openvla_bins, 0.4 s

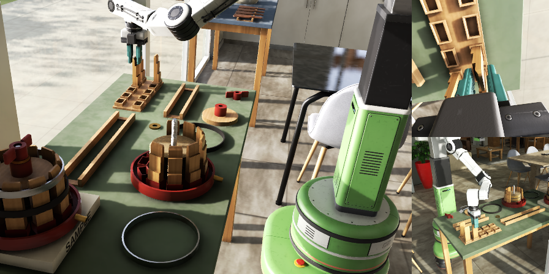R -285 -309 1767, -6 88 47, -98 -14 13, 24. Base. Camera 692, 7 -88 -47

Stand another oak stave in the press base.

128 128 127 128 128 128 0 128 128 128
